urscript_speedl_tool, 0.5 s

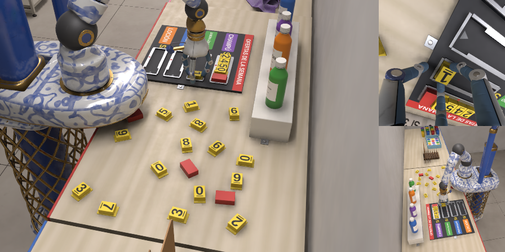R 19 911 1253, -1 100 0, 23 0 97, 47, tips 0 -39 147, 26 11 149, -25 12 149. Base. Camera 945, 0 68 73, 100 0 0

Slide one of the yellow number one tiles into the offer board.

speedl(in_tool([0.001, 0.058, -0.002, 0.00, 0.00, 0.00]), a=5)
rq_move(197)
set_thumb([0.000, 0.000, 0.000])
set_index([0.000, 0.000, 0.000])
set_middle([0.000, 0.000, 0.000])
set_base([0.000, 0.000, 0.000])
